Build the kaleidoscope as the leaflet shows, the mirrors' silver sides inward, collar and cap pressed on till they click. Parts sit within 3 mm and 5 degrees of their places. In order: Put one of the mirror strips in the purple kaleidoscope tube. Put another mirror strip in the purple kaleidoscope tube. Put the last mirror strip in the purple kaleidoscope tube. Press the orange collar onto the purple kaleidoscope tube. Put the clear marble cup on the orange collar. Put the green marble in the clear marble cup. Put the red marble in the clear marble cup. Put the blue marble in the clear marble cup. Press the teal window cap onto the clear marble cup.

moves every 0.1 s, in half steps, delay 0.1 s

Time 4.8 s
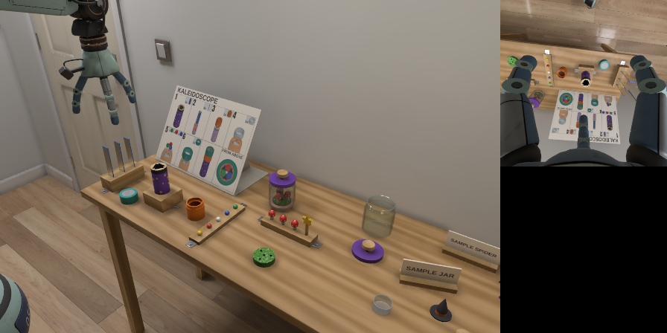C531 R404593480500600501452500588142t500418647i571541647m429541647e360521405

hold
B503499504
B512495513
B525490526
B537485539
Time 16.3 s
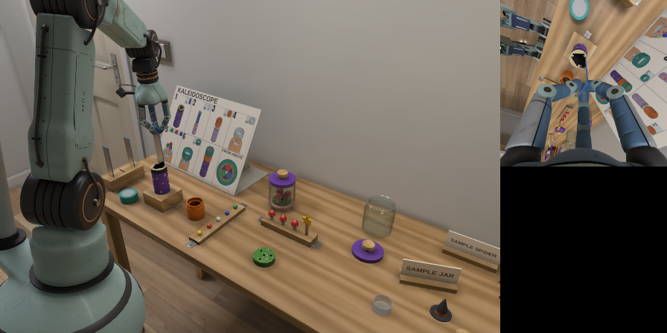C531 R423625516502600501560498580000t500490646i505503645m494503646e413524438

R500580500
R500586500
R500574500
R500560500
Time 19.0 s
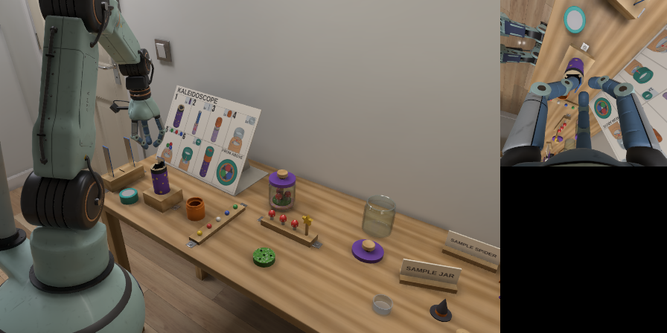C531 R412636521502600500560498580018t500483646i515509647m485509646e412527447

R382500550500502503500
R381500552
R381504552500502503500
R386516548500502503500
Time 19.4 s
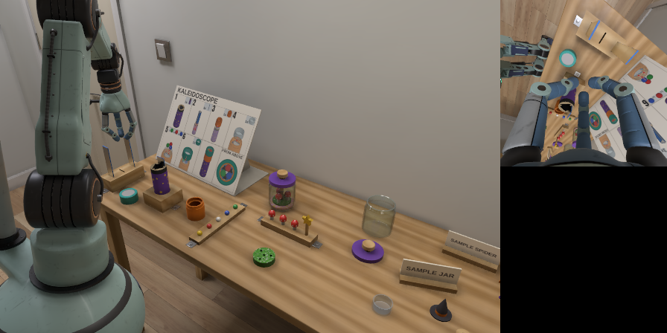C531 R387636532501600500561499579018t500483646i515509647m485509646e404532456

R418540534
R458562516
R486560506
R497546503
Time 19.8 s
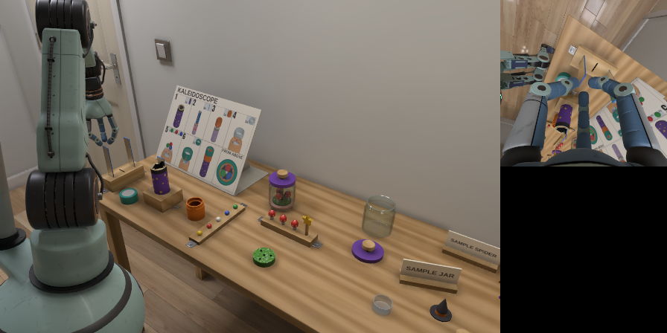C531 R372645539501600499562500579018t500483646i515509647m485509646e396539467

R500526500
hold
hold
hold
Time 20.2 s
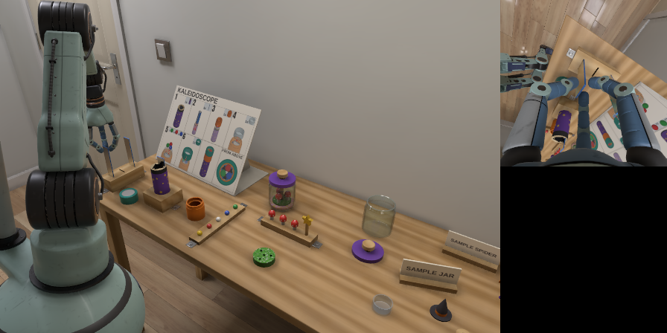C531 R371650539500600500562500579018t500483646i515509647m485509646e395542469

hold
R504502498t500504500i496497500m503498500
R507502495
Rt500504500i496497500m503498500
Rt500504500i495497500m504498500
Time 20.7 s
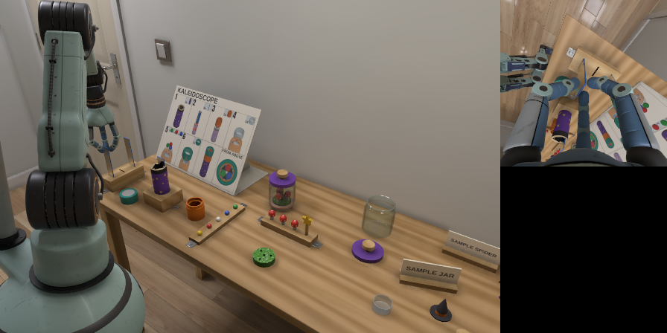C531 R372650538500600500562500579013t500485646i512507647m487508646e395541469

R500500500t500504500i495498500m504498500
Rt500504500i495498500m504498500
Rt500499500i500500499m504498500
Rm504497500
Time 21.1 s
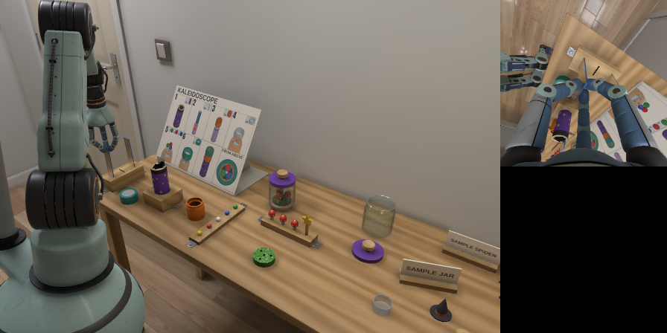C531 R372650538500600500562500579005t500489647i508505647m490506647e395541469

Rm504497500
R500496500t500501499i499499499m501499499
R500474500t500508497i491495496m507495495
R500448500500502500500t500514493i484491490m514491489
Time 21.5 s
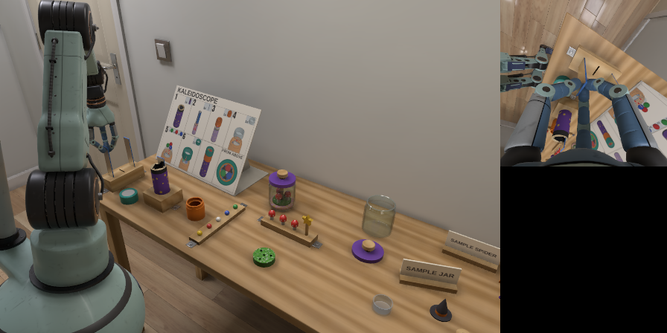C531 R372650538500600500562500579005t500487647i509505646m493504647e395541469

R504418498500510503500t500517491i480488486m519489485
R512398495499522504500t500515492i482489487m518489486
R531394490496546507500
R547406483492568509500
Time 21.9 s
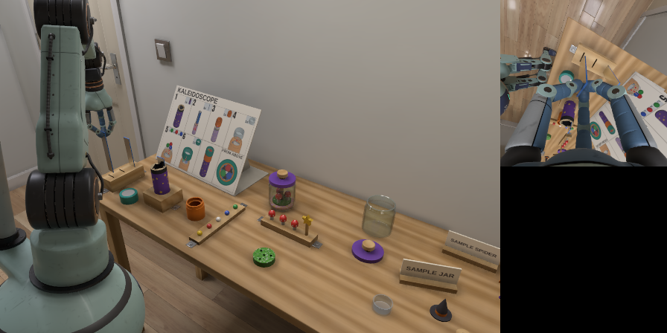C531 R373633538498600500568501573000t500490646i506504645m495504645e398536462

R563422478489580509500
R576436472488586511500
R586454467485586511500
R589468464482584508500
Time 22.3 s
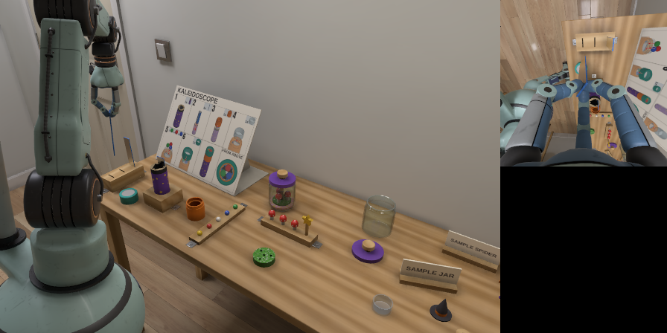C531 R386616533489599497596511525000t500490646i506504645m495504645e405530452

R593474463479586508500
R594476464478584507500
R594474464476584506500
R594474464475584504500
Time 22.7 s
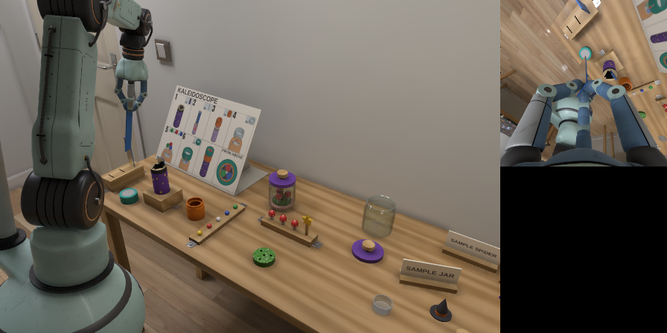C531 R405609524479597493591517462000t500490646i506504645m495504645e413527445

R597476464473580503500
R596484462473572503500
R575520471479550503500
R553558480489530501500
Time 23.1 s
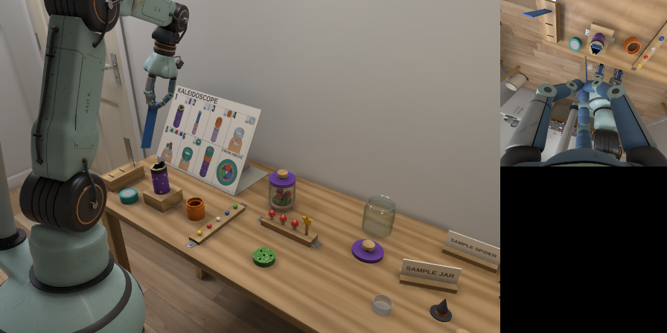C531 R426604516469595490552508415000t500490646i506504645m495504645e418526442

R526564492494512500500
R505548497499502499500
R499528499
hold
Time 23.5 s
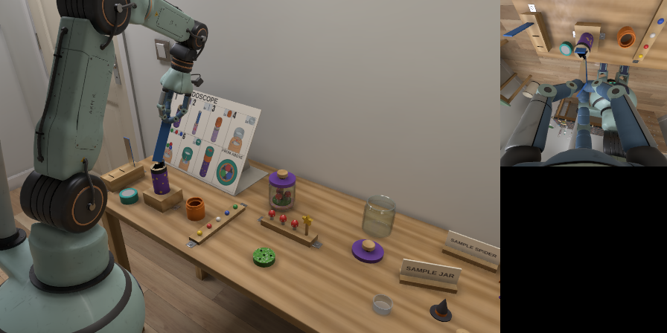C531 R433616513467594489539503408000t500490646i506504645m495504645e422528445

hold
hold
hold
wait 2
R499504507497494500500
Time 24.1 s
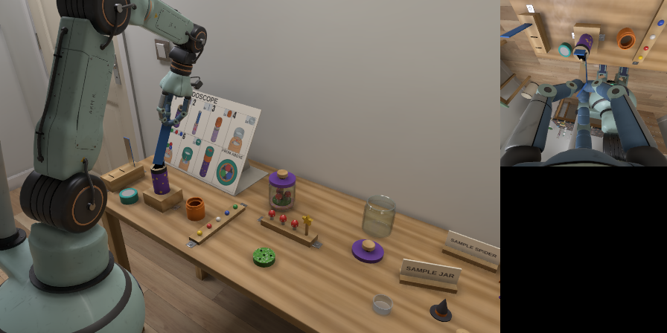C531 R433617513468594489540503408000t500490646i506504645m495504645e422528445

R496506513496490499500
R498508511
R499508504
R500508500
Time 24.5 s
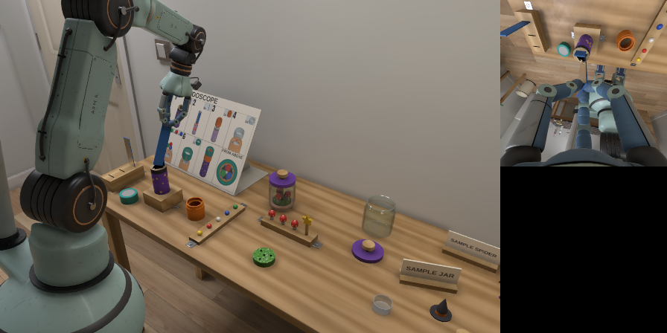C531 R432618515469594486544501410000t500490646i506504645m495504645e422530448

R500510500
R501508499
R503504494
R504502496
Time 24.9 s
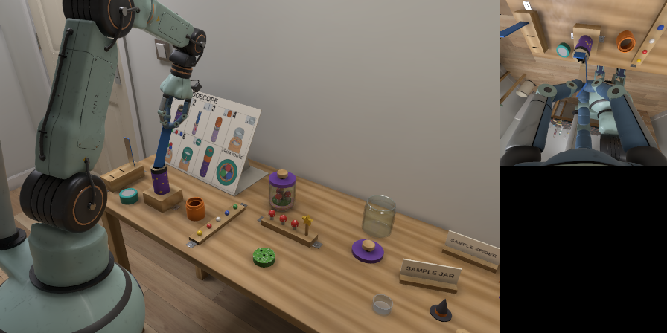C531 R433620515469594486544501410000t500490646i506504645m495504645e422530448

R504500498
R501498499503500494500
R496496496505500488500
R481496491509498484500
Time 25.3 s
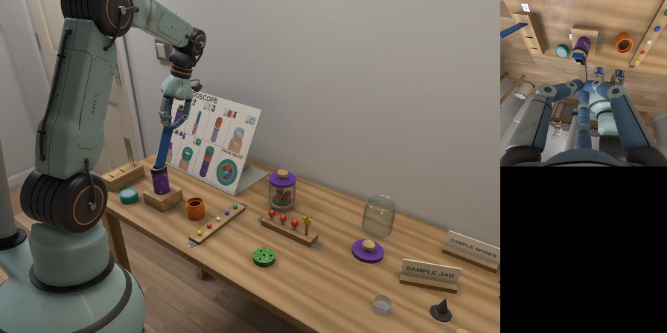C531 R433620514471595487544501410000t500490646i506504645m495504645e422530447

R471498487512498478500
R471500487512500478500
R475506489509502481500
R477510490508502483500
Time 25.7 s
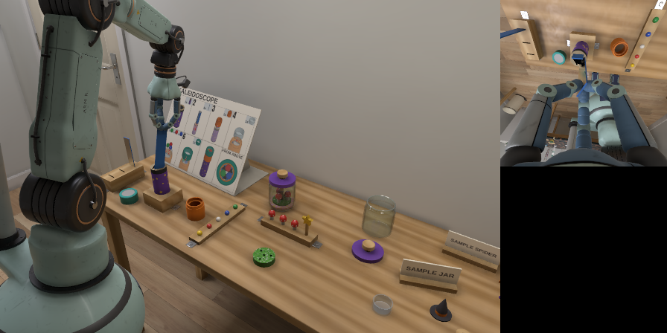C531 R428620512486599494544501410000t500490646i506504645m495504645e417525439

R477512490506502484500
R477514490508502485500
R480516493506500487500
R487510496
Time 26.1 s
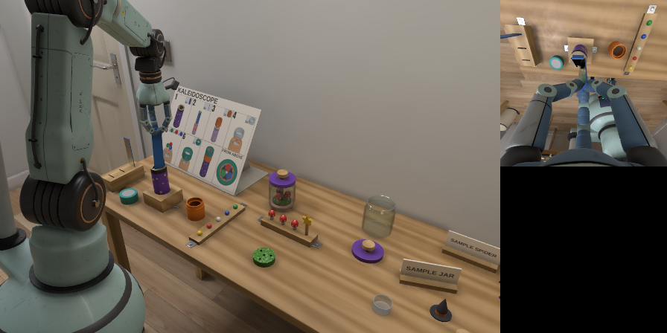C531 R423623510497600500543501410000t500490646i506504645m495504645e414523434

R496502499501500499500
R500500500
hold
R500504500
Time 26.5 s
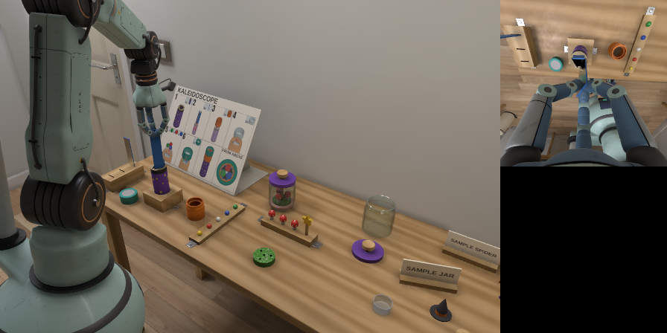C531 R422624510499600501543501410000t500490646i506504645m495504645e413522433

R500528500
R499556499
R499576499
R499586499
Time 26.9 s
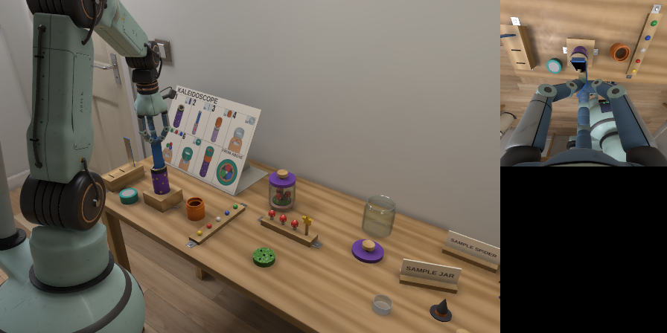C531 R422632510499600500543501410000t500490646i506504645m495504645e413523435

R500576500
R500560500
R500538500
R500524500
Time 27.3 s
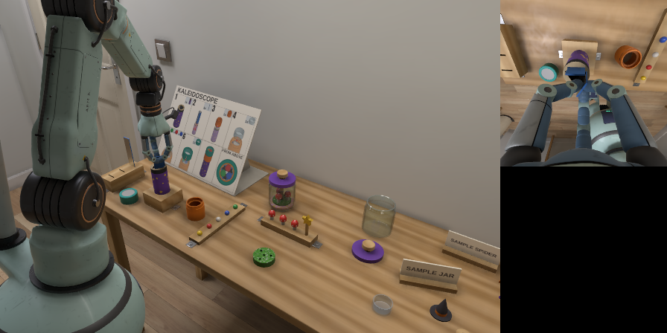C531 R422647510499600500543500410000t500490646i506504645m495504645e415527444

R500512500
hold
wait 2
Rt500507496i491494494m509494494
Rt500501500i499500500m501500500
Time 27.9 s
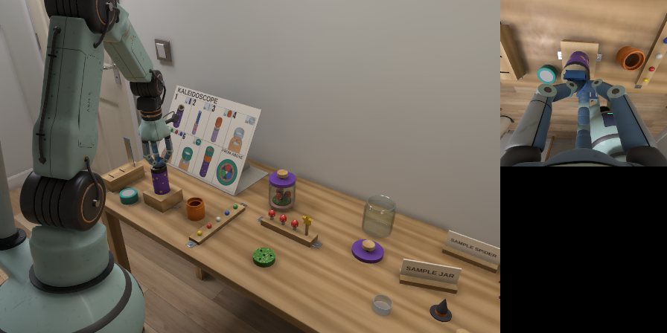C531 R422649510499600500543501410000t500489646i506504645m494504646e415528446

Rt500498500i502501500m498501500
Rt500496500i504502500m497502500
Rt500494500i506503500m493503500
Rt500493500i506503501
Rt500497500i505502501m494503501
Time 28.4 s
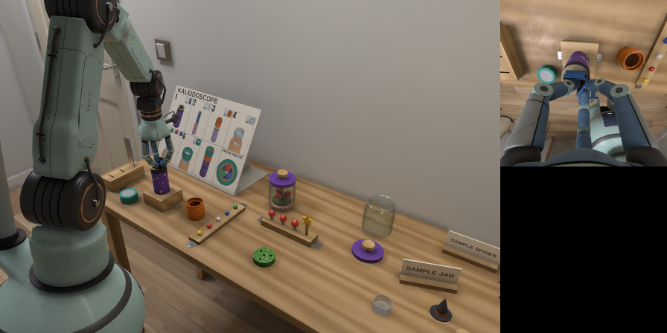C531 R422649510499600500543501410010t500484646i510507645m490506646e415528446

Ri504501501
hold
hold
R500474500i501501500
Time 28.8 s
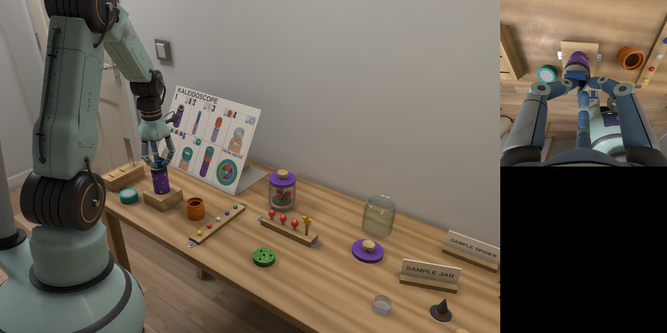C531 R422649510499600500543501410018t500482646i514508646m486508647e415528446

R496446504500496500500
R477436525500472500500
R459442549500444500500
R449466562500424500500
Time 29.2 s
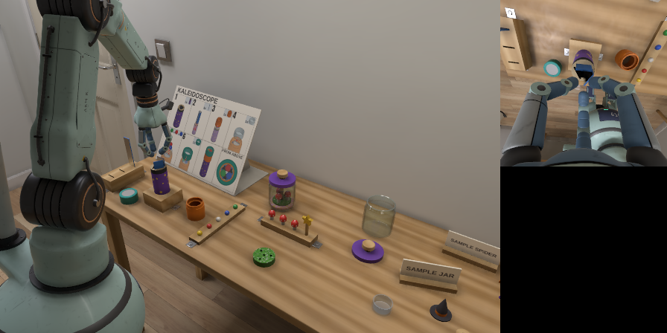C531 R419638513499600501556501417019t500482646i515509646m485508647e414526442

R445488567500412500500
R444500568500408500500
R444502568500408500500
R445502567501410501500
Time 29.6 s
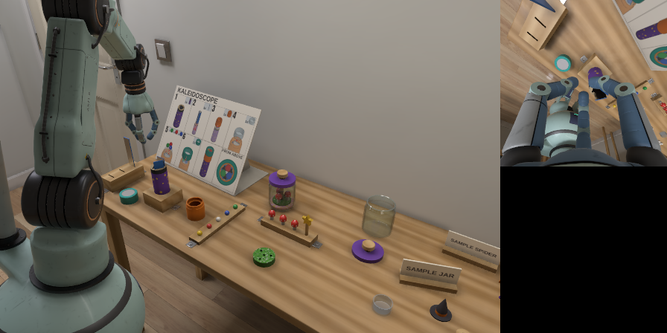C531 R407635528500600500595500468019t500482646i515509646m485508647e411529451

R444500565501408501500
R443500567501406501500
R444502568500408500500
R443508570500410500500
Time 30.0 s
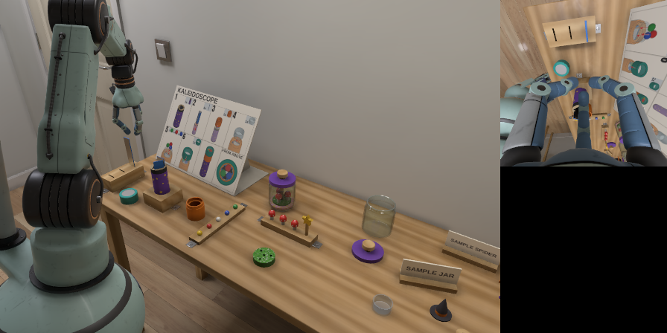C531 R396635542500600500594500535019t500482646i515509646m485508647e406536462

R443518567501414501500
R459542549501438501500
R479560527501468501500
R492558512501486501500
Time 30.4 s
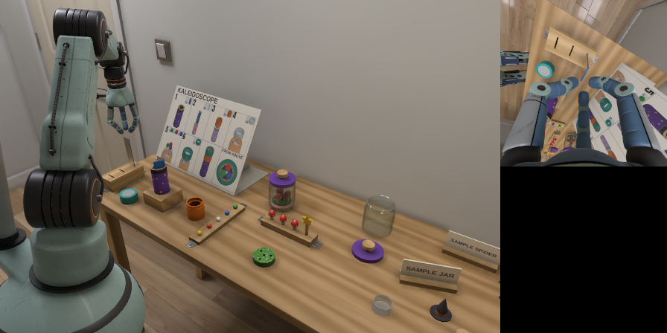C531 R386642554500600500563500577019t500482646i515509646m485508647e400546474

R497544503
R501524499
R501508499
hold
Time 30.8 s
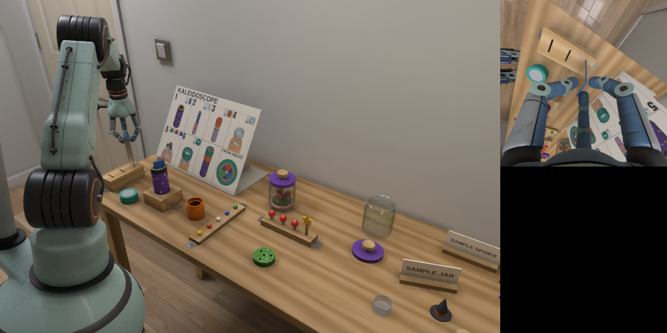C531 R385650555500600500560500580019t500482646i515509646m485508647e399550478

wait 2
Rt500504500i496498500m504497500
hold
Rt500504500i496498500m505497500
Rt500504500i496497500m505497500
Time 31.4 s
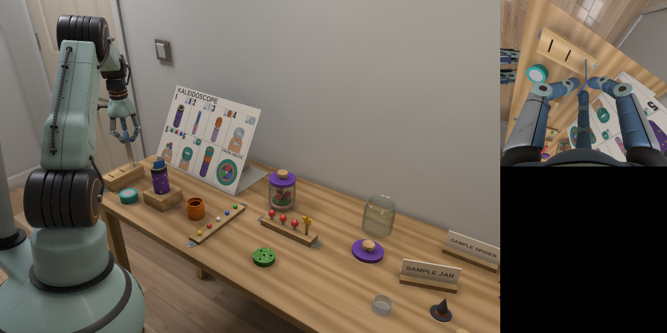C531 R385650555500600500561500580013t500485646i513508647m488507647e399550478

Rt500504500i496497500m505498500
Rt500504500i496497500m505497500
Rt500499500i495497500m501500499
Ri495497500
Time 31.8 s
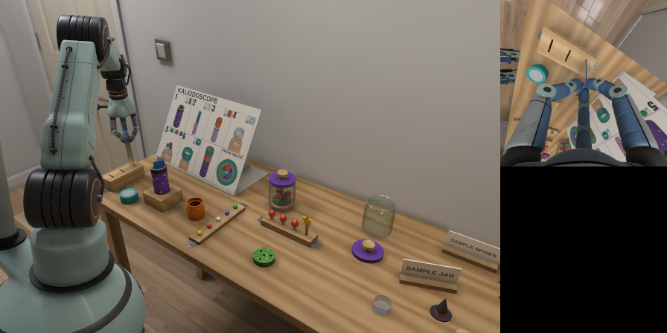C531 R385650555500600500561500580005t500488647i509505647m492505647e399550478

Rt500502499i498499499m503498498
Rt500509497i492495494m511493495
Rt500515493i485491488m518489489
Rt500517491i480488485m521487485
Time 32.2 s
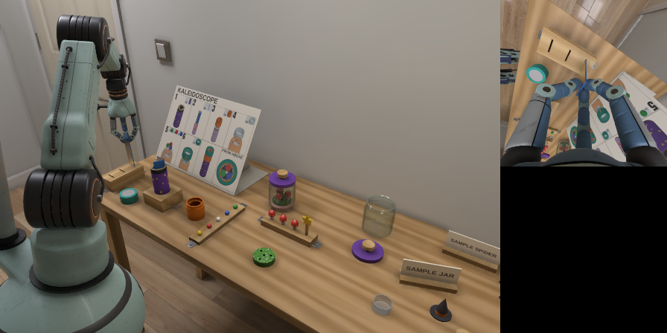C531 R385650555500600500561500580002t500488647i507504647m494504646e399550478

R500486500i481489486
R500462500t500516491
R503432497501494499500
R505406491501484499500
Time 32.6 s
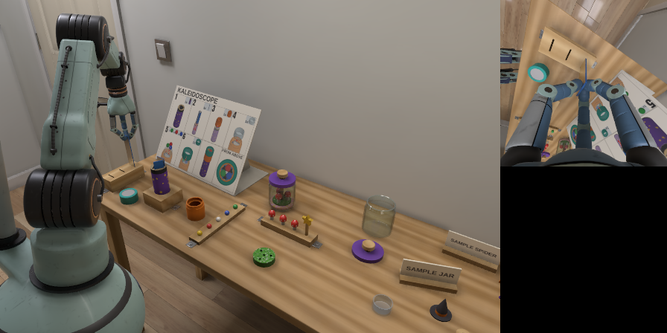C531 R385646555500600500561500580000t500490646i506503646m495503646e399549477

R513400477504462498500
R522412458508436497500
R531428442512420495500
R539446433512414492500
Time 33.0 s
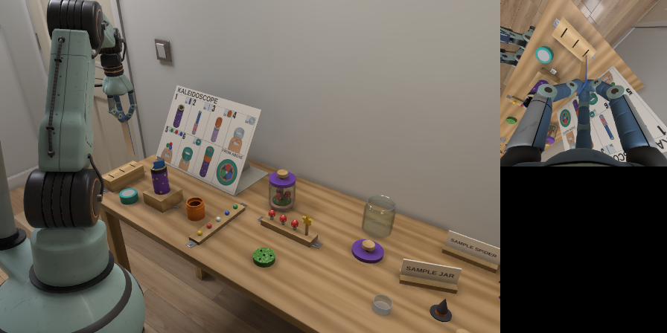C531 R388626550501600504536496593000t500490646i506503646m495503646e402539466

R542460430511414488500
R541464427511414485500
R541466427511416485500
R541466424510414482500
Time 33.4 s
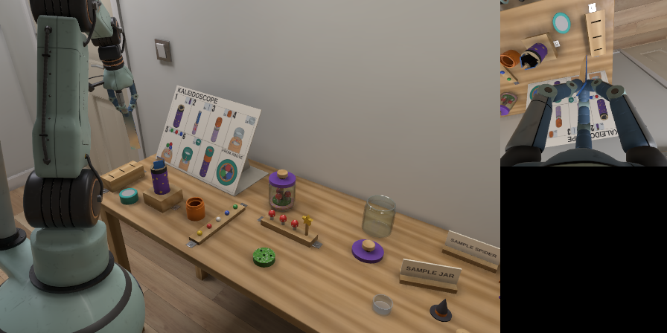C531 R396617535503599515473486595000t500490646i506503646m495503646e407526445

R541466427510416480500
R540466428509418478500
R543466426507416474500
R547466421508418473500
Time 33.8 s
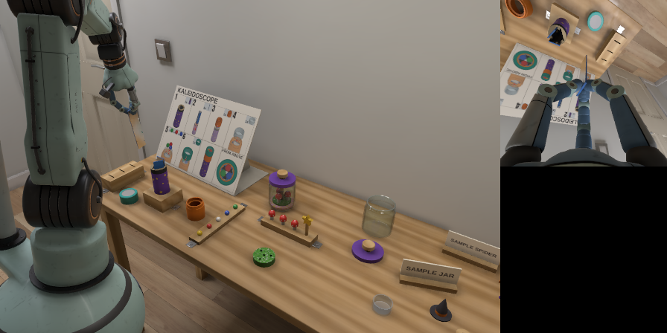C531 R405609519504596526420487559000t500490646i506503646m495503646e411520422

R541490427507432477500
R532532440505454483500
R519556464501474490500
R509554487
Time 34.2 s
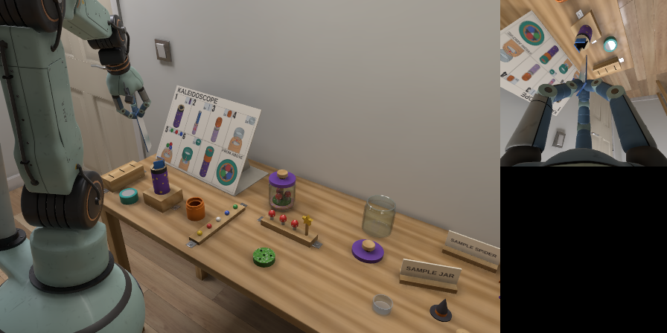C531 R414608504505594534401501513000t500490646i506503646m495503646e411518402

R503538497499498499500
R500518500
hold
hold
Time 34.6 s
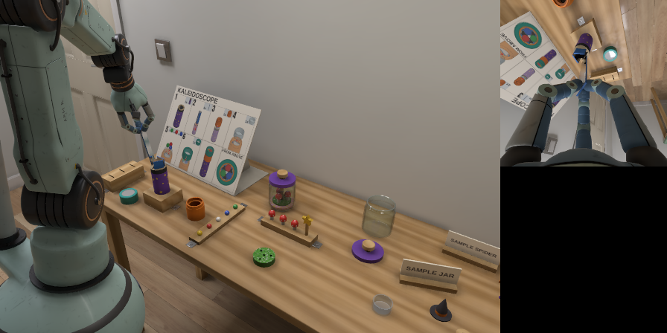C531 R415616502505594534400502509000t500490646i506503646m495503646e410518404

hold
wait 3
R504502498503502500500
R508504494507504501500
R507506495
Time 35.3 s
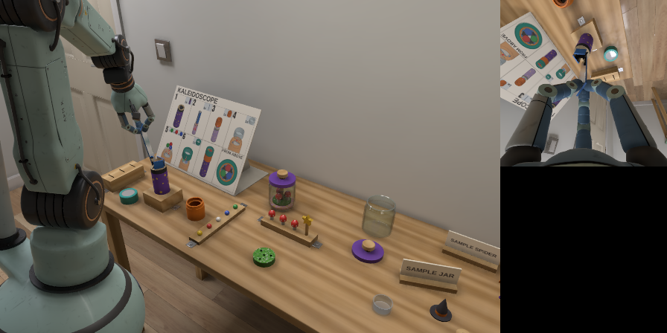C531 R415617502506593535401502510000t500490646i506503646m495503646e410518404

R503508497
R500510500
R500512500
R497508500
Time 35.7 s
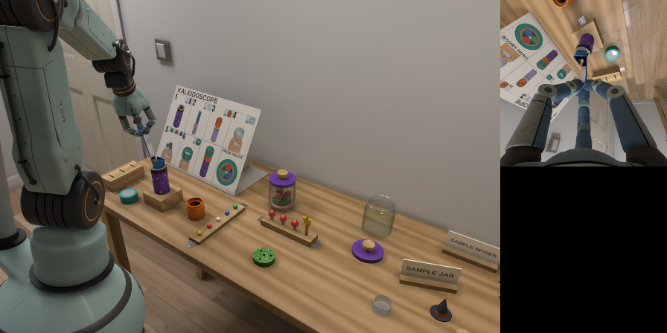C531 R416619502505593537401502511000t500490646i506503646m495503646e410518403

R496504499
R494502497
R497500497499500501500
R499498501494500500500
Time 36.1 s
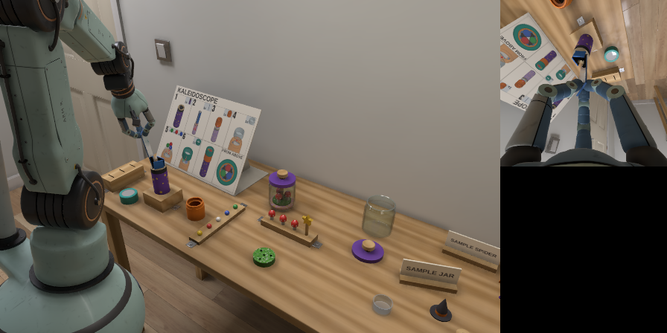C531 R415620501505593536401502511000t500490646i506503646m495503646e410518403

R499496507489500501500
R501496520480500501500
R502498531475500501500
R503502532476500503500
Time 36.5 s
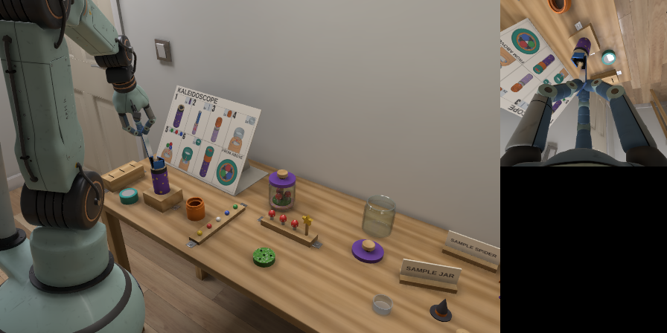C531 R415619504505596526401502511000t500490646i506503646m495503646e410518409

R503506530479500503500
R504510525483502501500
R504514525483502501500
R504516525483502501500
